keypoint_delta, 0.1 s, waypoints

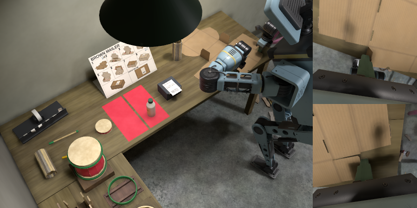R 613 1518 1524, -9 99 11, 69 -2 72, 0. L 411 1468 1312, -5 99 15, 69 -7 72, 0. Base. Camera 1531, -2 81 59, 100 3 0

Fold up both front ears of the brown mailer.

R498502498496499496496501496 L518548520504500504504500504 B500500500
